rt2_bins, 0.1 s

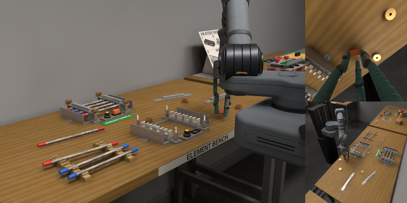R 446 -245 30, 3 1 -100, -7 -100 -1, 35. Base. Camera -299 936 487, 66 -69 -29, -72 -69 -1

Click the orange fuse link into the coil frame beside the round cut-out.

0 128 128 126 127 128 128 201 128 128 128
